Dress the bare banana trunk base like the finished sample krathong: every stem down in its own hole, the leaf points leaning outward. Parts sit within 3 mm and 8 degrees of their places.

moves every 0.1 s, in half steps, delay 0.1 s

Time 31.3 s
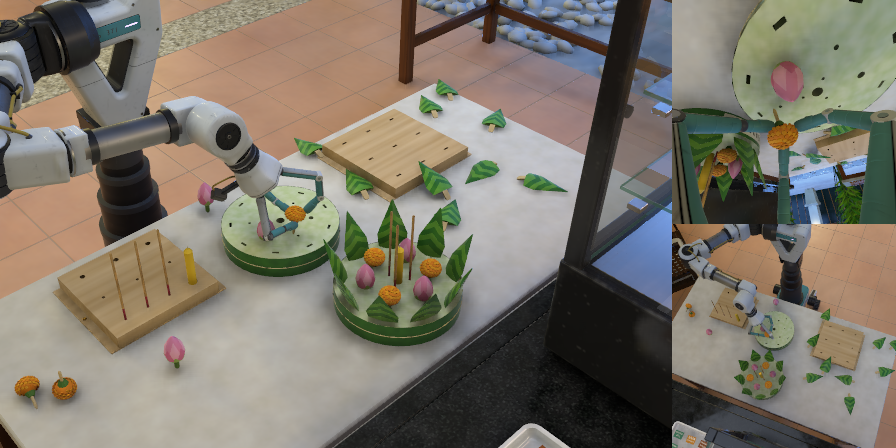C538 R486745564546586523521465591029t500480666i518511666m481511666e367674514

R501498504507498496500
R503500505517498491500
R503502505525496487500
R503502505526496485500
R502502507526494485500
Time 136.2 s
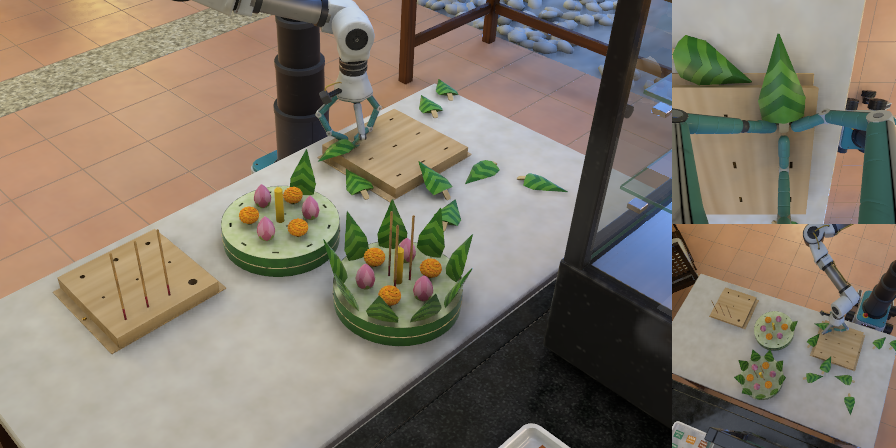C538 R510761650500600501478499598019t500481666i516509667m490506667e424657659

hold
R509474511t500498501m495503500
R524452524t500497502m495503501
R556444549t500500502m496503501
R585458572499502502500t500503501
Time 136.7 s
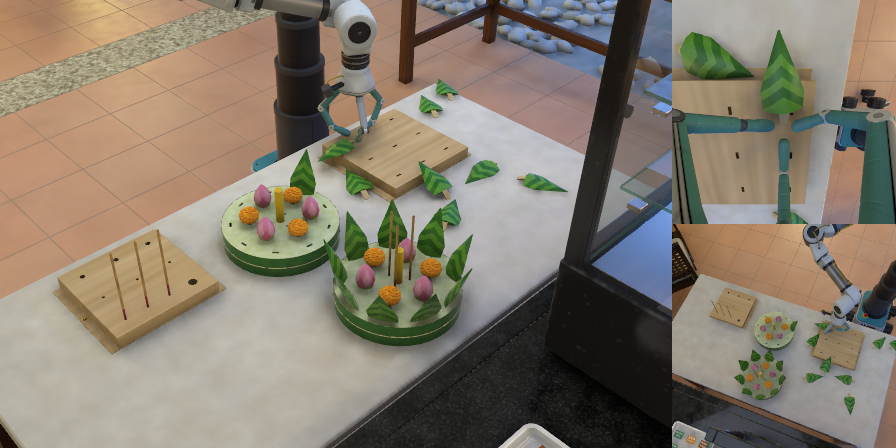C538 R514755653501600501478500598024t500479668i516509667m486508667e426655658

R609478590
R617492596499504502500m499500500e611524500
R619500597500504500500e615524506
R616502598500504500500e617522513
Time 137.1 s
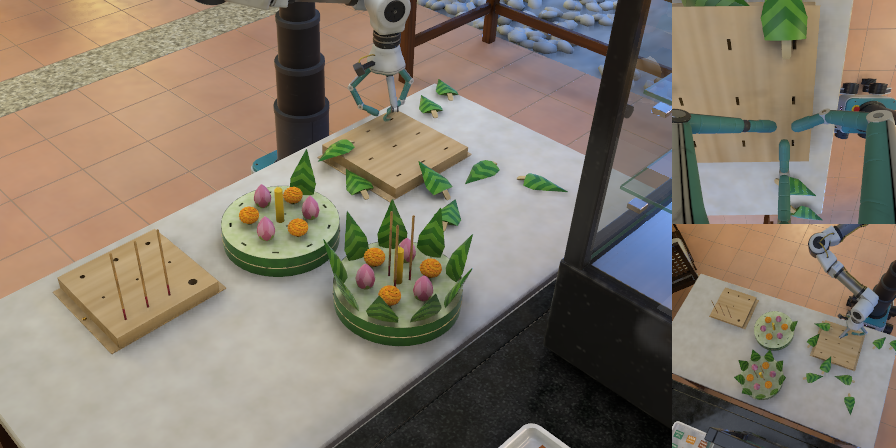C538 R533753669500600501480499598022t500482668i516509667m485509667e445659658

R617502596498504499500
R617504596498504499500
R617508596498504499500
R614510598501504498500
